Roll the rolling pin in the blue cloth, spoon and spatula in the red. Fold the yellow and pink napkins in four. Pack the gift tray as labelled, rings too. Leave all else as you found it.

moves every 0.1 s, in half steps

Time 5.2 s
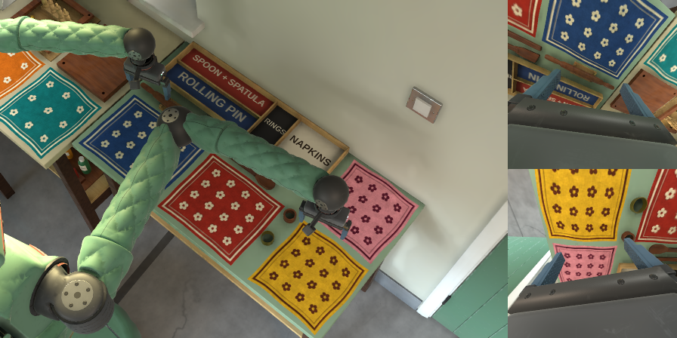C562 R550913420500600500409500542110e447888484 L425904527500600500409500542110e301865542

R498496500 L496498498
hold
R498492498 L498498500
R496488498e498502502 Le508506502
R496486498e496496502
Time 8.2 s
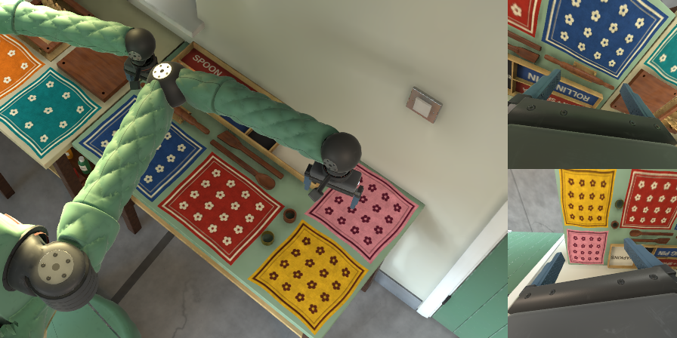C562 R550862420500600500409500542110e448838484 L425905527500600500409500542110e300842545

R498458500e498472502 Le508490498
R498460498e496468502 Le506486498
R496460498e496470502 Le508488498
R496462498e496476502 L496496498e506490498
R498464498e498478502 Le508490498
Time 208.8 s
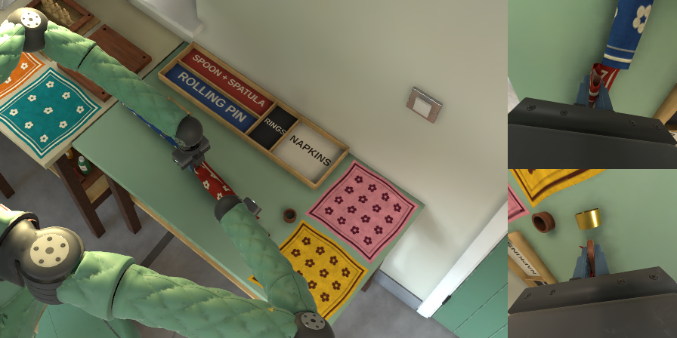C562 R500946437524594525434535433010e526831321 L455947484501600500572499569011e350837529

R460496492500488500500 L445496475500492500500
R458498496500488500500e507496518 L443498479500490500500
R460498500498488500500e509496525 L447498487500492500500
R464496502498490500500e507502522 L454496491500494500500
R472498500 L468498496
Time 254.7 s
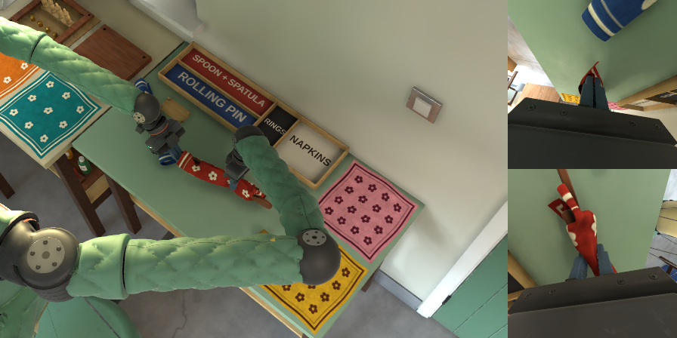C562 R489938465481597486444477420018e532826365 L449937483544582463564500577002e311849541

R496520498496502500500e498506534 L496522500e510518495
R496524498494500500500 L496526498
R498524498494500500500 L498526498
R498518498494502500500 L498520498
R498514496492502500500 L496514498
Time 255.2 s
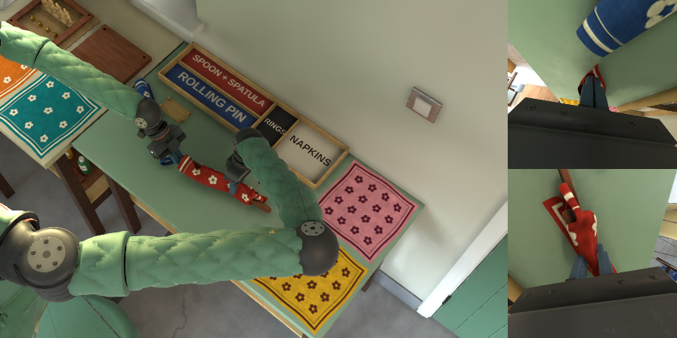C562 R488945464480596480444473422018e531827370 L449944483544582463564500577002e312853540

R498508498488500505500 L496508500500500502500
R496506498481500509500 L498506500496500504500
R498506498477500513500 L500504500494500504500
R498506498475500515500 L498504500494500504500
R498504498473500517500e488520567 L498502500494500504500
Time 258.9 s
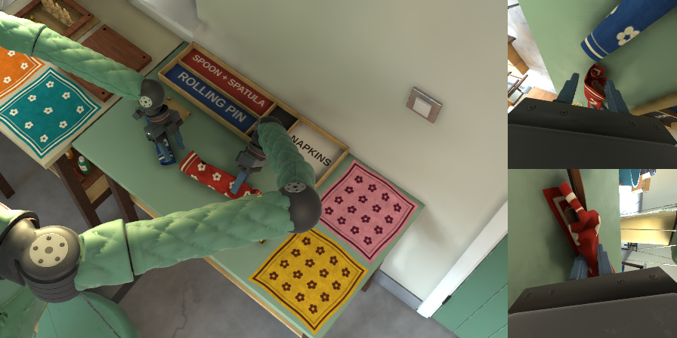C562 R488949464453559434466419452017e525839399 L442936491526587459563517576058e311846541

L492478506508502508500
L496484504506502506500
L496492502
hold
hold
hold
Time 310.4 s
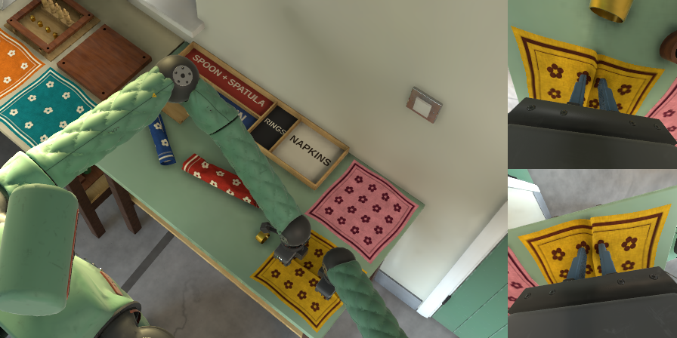C562 R557954388499600500436499423023e581834282 L530954412500600499564500577022e452825480

hold
hold
R498500498500500500495 L496500500502500500496
hold
hold
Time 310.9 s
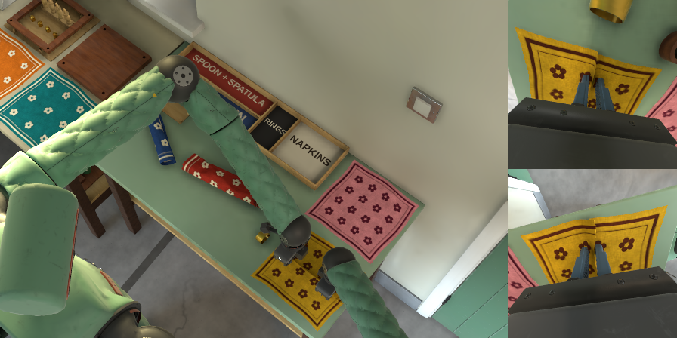C562 R558954388499600500436499423014e581834282 L530954412500600500564500577014e452825480

R498500498500500500496 L498500500500500500495
hold
R498500498500500498497
L498500500500500500497
hold
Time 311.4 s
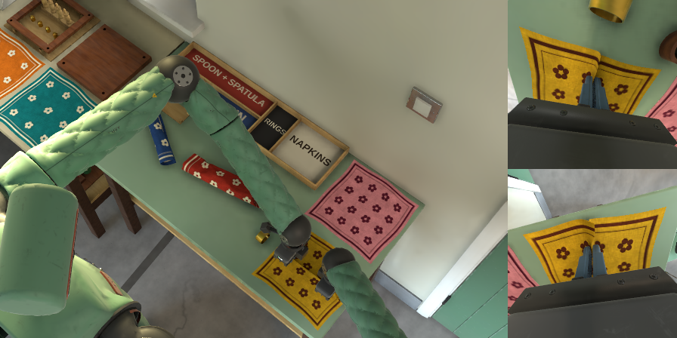C562 R558954388500600500436500423004e581834282 L530954412500600500564500577003e452825480

R496500500 L496500500500500498505
R496500500498500500495 L496500500500500498495
hold
hold
hold
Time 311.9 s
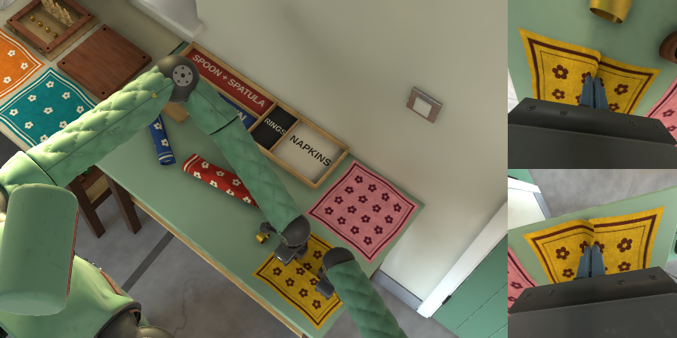C562 R558954388500600500436500423002e581834283 L530954412501600500564500577002e452825480

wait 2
R498494498 L498492500
R498486498 L496486500
R496476500 L496474498
R496466498 L496466498
R496462498 L496462498
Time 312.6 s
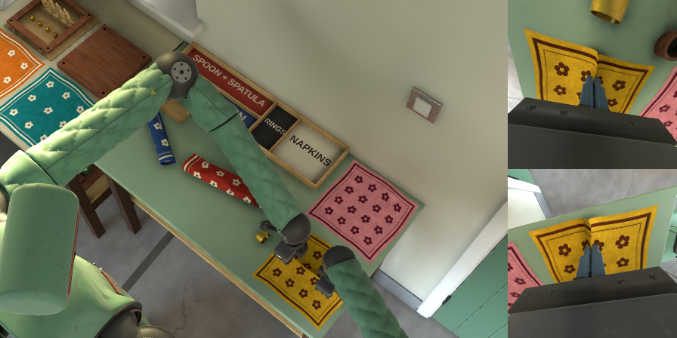C562 R557950388500600500436500423002e581833280 L530949412501600500564500577002e451822481

R496462498e500486496 L494462498500500502500e500484498
R494464498496500504500e502484502 L494464498496500504500e500488498
R494462496492500508500e504486508 L494462496492500508500e494502508
R494462496489500509500 L494462494489500509500e489514511
R492460494487500509500 L492462494489500509500e489512509
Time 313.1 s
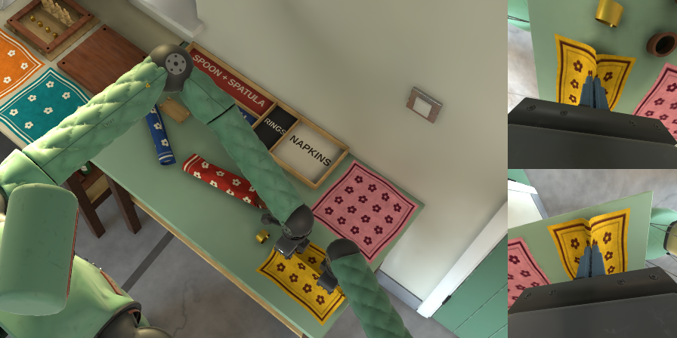C562 R557940387495600495436493423002e581828279 L529940411496600495564506577002e449818484

R492460494487500511500e503490516 L490460491487500509500e489510509
R491464489485500511500e503490518 L488464491485500511500e489516509
R490460491485500511500 L492460492485500511500e491520510
R489468489485500511500e505500518 L488470491485500513500e496530508
R490470491483500513500e505502522 L488470491483500513500
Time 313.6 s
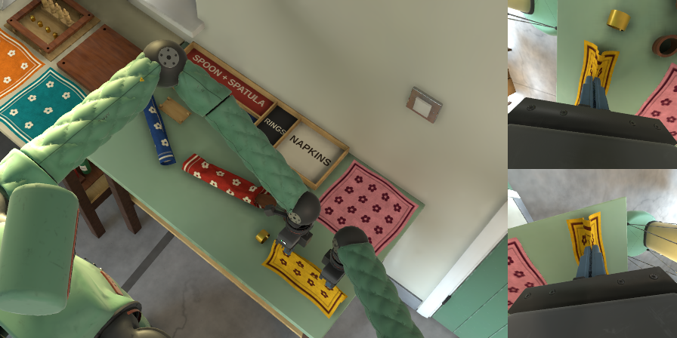C562 R555930385485597482438477425002e581825281 L527930409486597482562523575002e445818487

R489476487481500515500e506500528 L487476487481500515500
R489474487479500517500 L489476487481500517500
R487474487479500517500 L487478487481500519500
R489476487479498517500 L487476487479500517500
R487482487481500517500 L487480487481500515500
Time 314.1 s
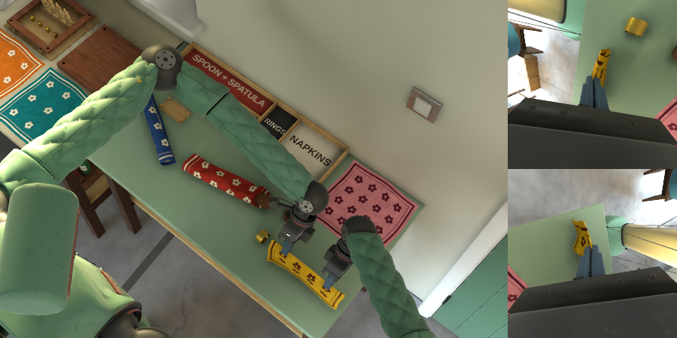C562 R552924382471589465443454431002e582824286 L524924406471589465557545569002e442827490

R488486491481500515500 L490486491483500515500e504538494
R492490494485500511500 L492490494485500513500e509534490
R496492496492500508500 L494494496490500507500
hold
hold
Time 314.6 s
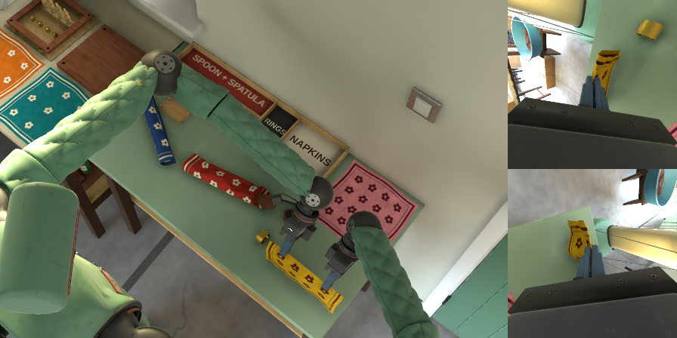C562 R551923380463582456448442437002e583824290 L523923404464582455552558563002e441832490

hold
hold
hold
hold
hold
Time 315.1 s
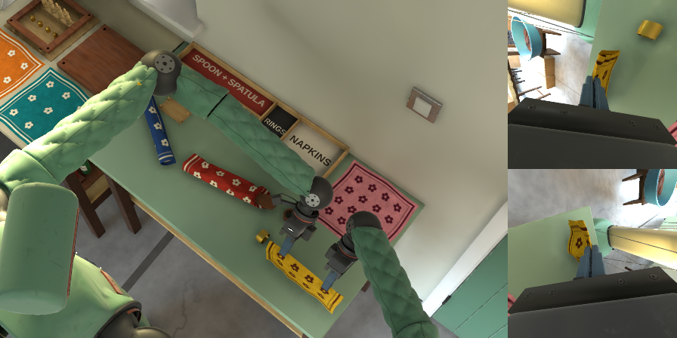C562 R551923380463582456448442437002e583824290 L523923404464582455552557563002e441832490

L498496500
hold
hold
hold
hold
R498498502
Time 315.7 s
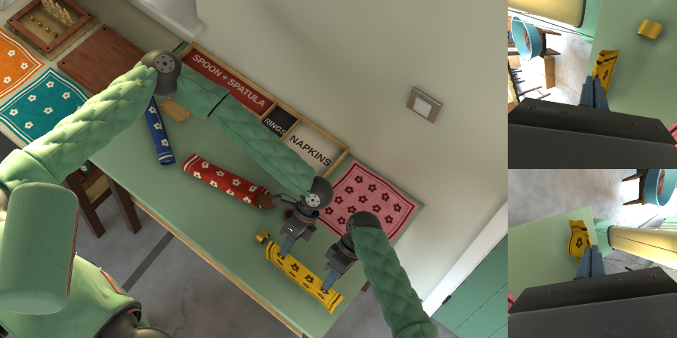C562 R551923380463582456448442437002e583824290 L523922404464582455552557563002e441832490

R502502504496500500500 L500502504498500502500
R506506508494500502500 L505508510496500504500
R511514517494500504500 L513514517496500504500
R517520523494500506500 L515520521494500504500
R519522525494500506500 L517522525494500506500
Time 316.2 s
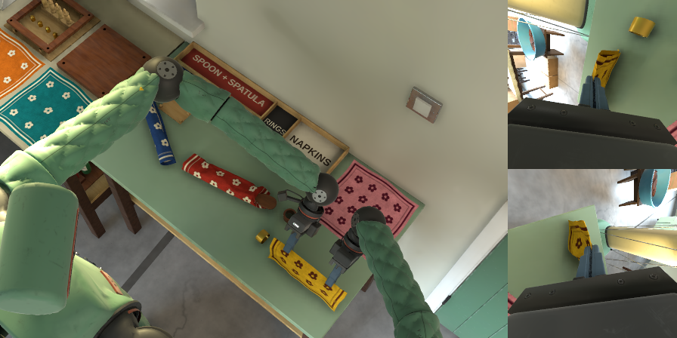C562 R555927385460578452450437440002e584826297 L527927409461578452550562560002e442837489

R517522523496500504500 L519522525494500506500e521532477
R517522521496500504500e501516552 L517522521496500504500e521530477
R517524521e501518552 L517524521498500502500
R515524523498500502500e499522550 L515524523498500502500
R515526523496500502500e499524554 L515526523496500502500
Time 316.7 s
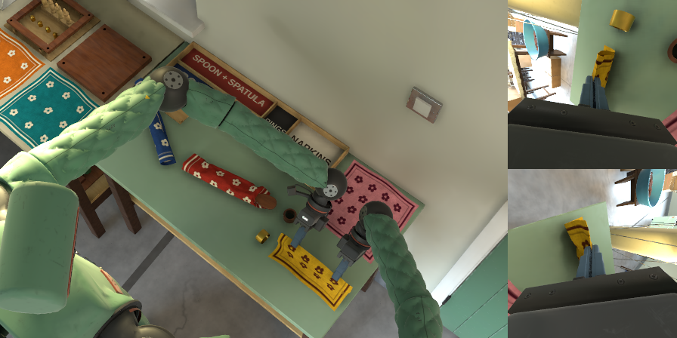C562 R560934391457574449452433443002e584830307 L532934415458575449548566557002e445843485

R517528521496498502500e499522556 L515528521496500502500
R515526521496498502500 L515528521498500504500
R515522519498500502500 L515524519498500502500
R513524515498500502500 L513524517498500502500
R509524515498500502500 L509522513498500502500e526530465
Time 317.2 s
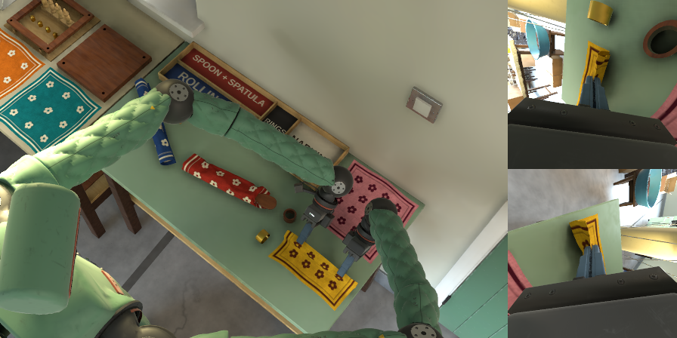C562 R565942396455572446455430445002e583834317 L537942421456572446546569555002e447851481

R507522514 L509522513
R509522513498500500500 L509524515498500500500
R509524513 L507524512498500502500
R507522512498500502500 L507520512
R506516508 L506516508
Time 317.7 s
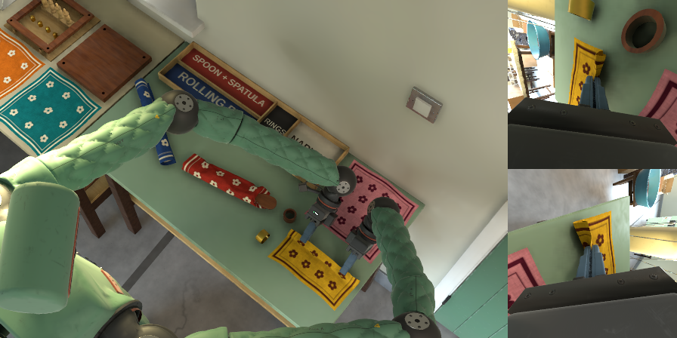C562 R567949400454570445456428446002e582839324 L540949424455570445545571554002e450857477

R504510506 L504512506498500500500
R500506504498500500500 L502506504
hold
R498498500 L496498500
L496498500
hold
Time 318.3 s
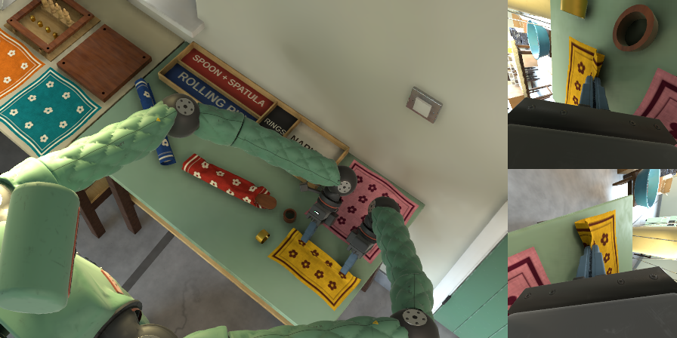C562 R568951401454569444456428447002e582841326 L540951425455570445545572553002e450859475

hold
hold
L498498498
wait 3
R498496500500500500510 L498496500500500500510
R498496500500500500506 L498496500500500500506
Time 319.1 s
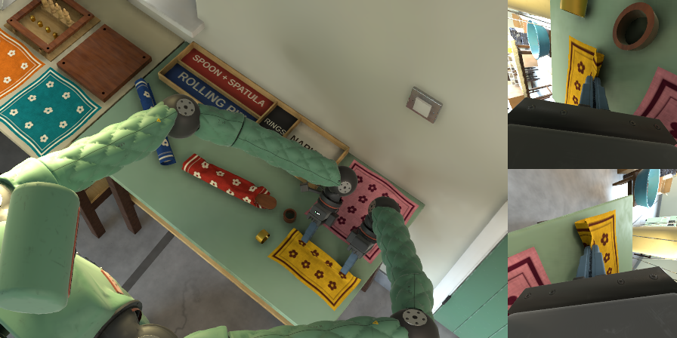C562 R568951401454569444456428447003e582841326 L541951425455570445545572553002e451859475

R498494500500500500509 L498494500500500500509
R498494502 L498494502
R500492502500500500509 L498494502500500500505
R500492502 L500492502
R502492504502500500503 L502490504500500500503
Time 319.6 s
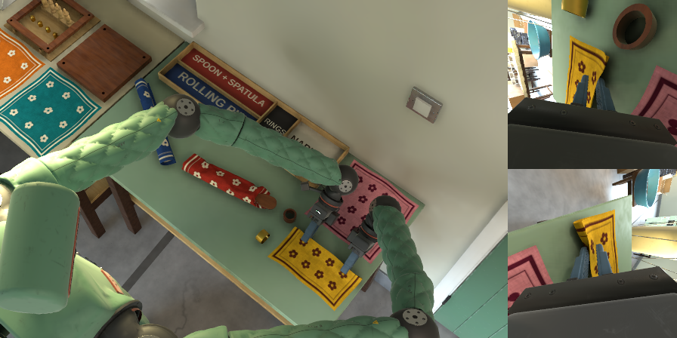C562 R569950402454569445456428447019e582841326 L541950425454570445545572553019e451859475

R504490508502500498500 L504490508502500498500e519500479
R507488510502500496503 L507490512504500496500
R511486515504500496500 L511486515504500496500
R513486519506500496500 L513484517506500496505
R515484521506500494500 L513484519506500494500
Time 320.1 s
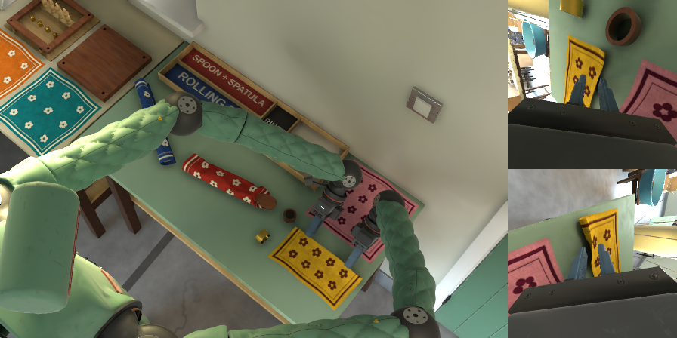C562 R572948406456573447454431444022e582839327 L545947429456573448547568556024e452855474

R517482523508500492506e497494522 L515482523508500492503
R521478525513500489500 L519480527513500489500
R524474529515500485503 L524474531517500485504
R526472533519500483500 L526470535519500483500e516470493
R528470536521500483504 L526470535519500483504e514468493
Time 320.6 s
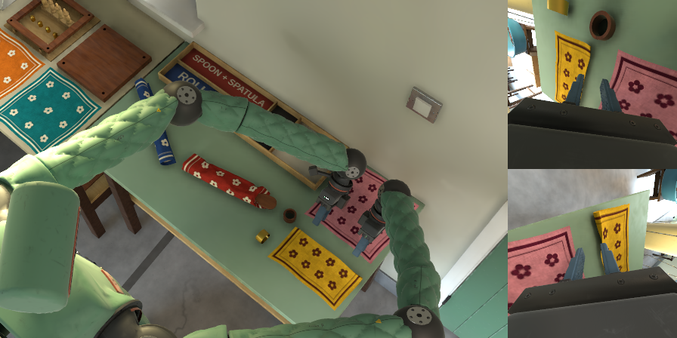C562 R579942414465584458446446435035e582834326 L551941438466584458554554565035e453847477

R526472531519500483500 L526472533519500483500e515474491
R520476529517500485503 L523476527519500485503
R515482523517500487500 L513482519517500487500
R507488510513500491500 L505488512513500491500
R502492504506500494500 L502494506506500494500
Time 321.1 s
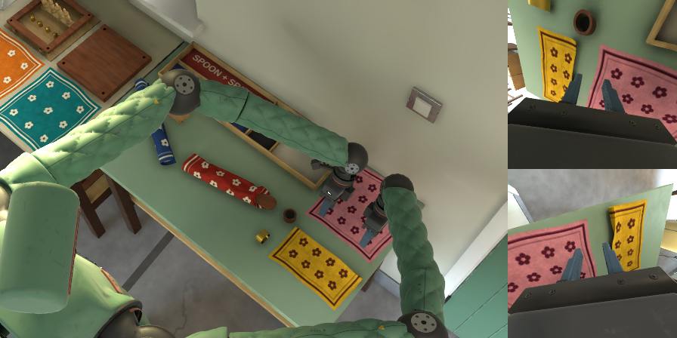C562 R584938420475592471441462429037e583830322 L556937444476593471559537571038e452837479

hold
hold
L496496500
R502498504502500498500e497502518 L500498504502500496500
R509500513508500492500 L509500513508500492500
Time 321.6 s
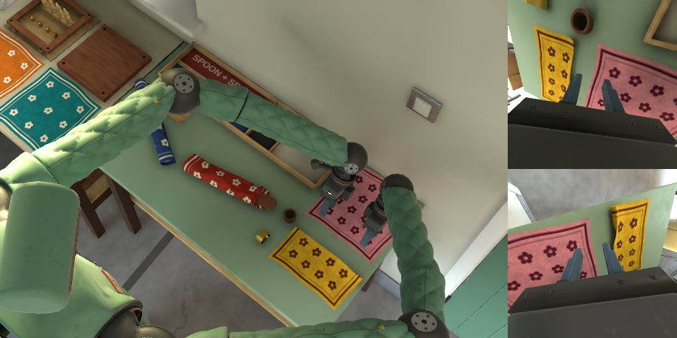C562 R585938421477593473440464428037e583829322 L557938445478594473560535572038e452837479

R519504525513500489503 L519504527513500491503
R532510536515500487500 L530508540515500487500e524508473
R540514546517500485500 L535514548517500485500
R543516550519500485500 L541514552519500485500
R538518546517500485500e494522538 L535518548519500485500
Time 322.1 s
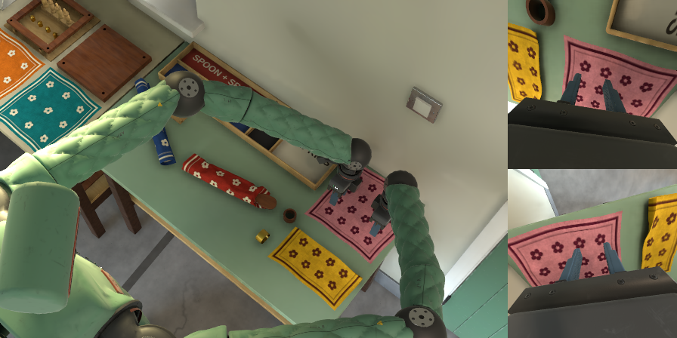C562 R595943432489599487437483424040e583831325 L567942457489599487563516576041e455836476

R530516538517500485500e494514530 L528518538517500485500
R522516529515500487500 L520518529513500487500
R515518517511500491500 L511518517509500490500
R507522510506500494500 L507522510506500494500
R506524508504500494500 L507524510506500496500
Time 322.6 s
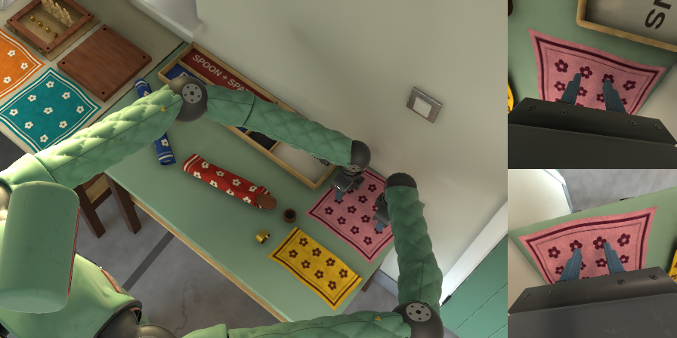C562 R600949438497600497436496423040e582834328 L572948463498600497564504577041e457838474

R504524508504500494500 L506524508506500496500
R502518506504500496500 L502520506506500494500
R500512504504500498500 L498512502e517526477
R498508500 L496506502
R498504498 L498502500
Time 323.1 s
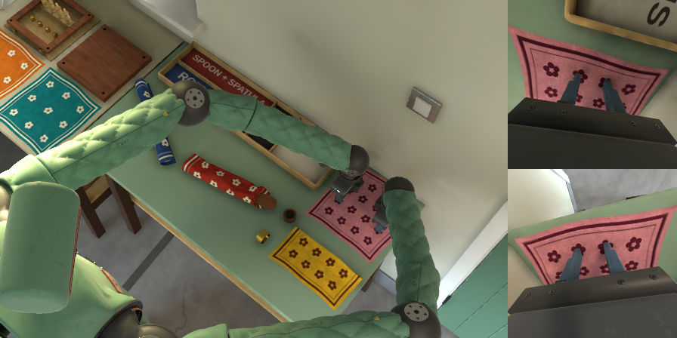C562 R601954439499600500436499423040e582837329 L573953464500600500564500577041e458840472

R498502498 L496502500
hold
L498498500
hold
hold
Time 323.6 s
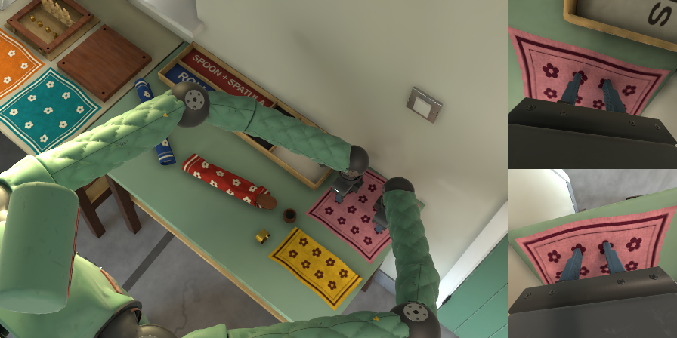C562 R601954440500600500436500423040e582837329 L573954464500600500564500577041e458841472

R498502500500500500497 L498498498500500500497
hold
R496502498
R496502498
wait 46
R496502498498500500496 L496498500500500500495
hold
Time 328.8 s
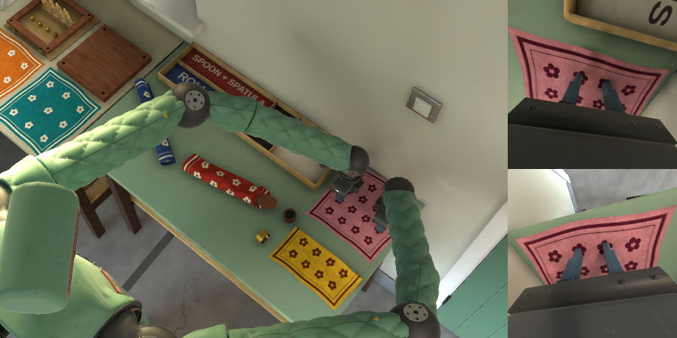C562 R601954440500600500436500423038e582837329 L573954464500600500564500577038e458841472

hold
hold
R496502498500500500495 L498498500500500498496
hold
hold
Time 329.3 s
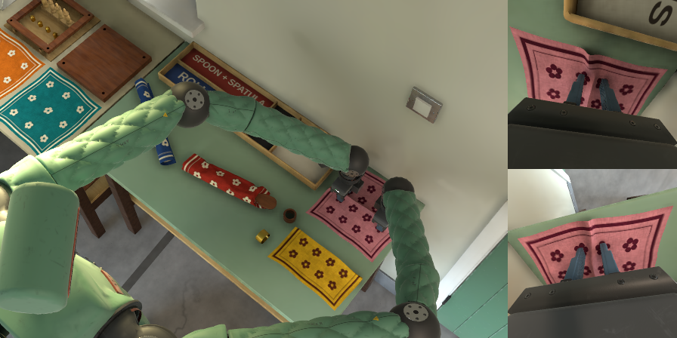C562 R601954440500600500436500423029e582837329 L573954464501600500564500577029e458841472

R496502498500500500496 L496498500500500500496
hold
hold
R496502498498500500496 L498498500500500500496
hold
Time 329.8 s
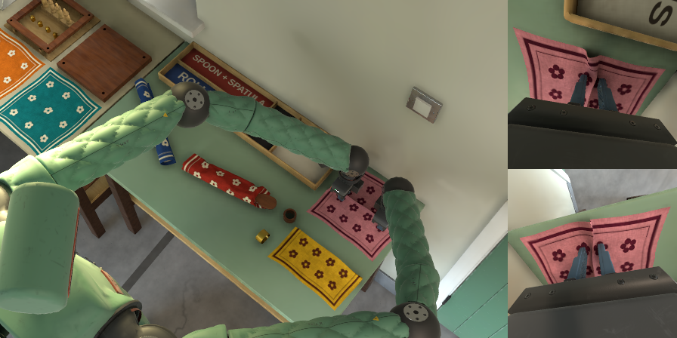C562 R601954440500600500436500423021e582837329 L573954464500600500564500577021e458841472

hold
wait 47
R496502498500500500495 L496498500500500500495
hold
hold
hold
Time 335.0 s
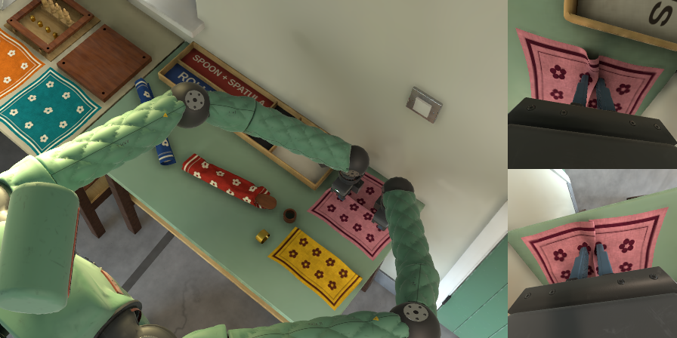C562 R601954439500600500436500423017e582837329 L573954464500600500564500577016e458841472

R496502500500500500496 L498498500500500498496
hold
hold
R498502498500500500496 L496498500500500500497
L496498500500500500497
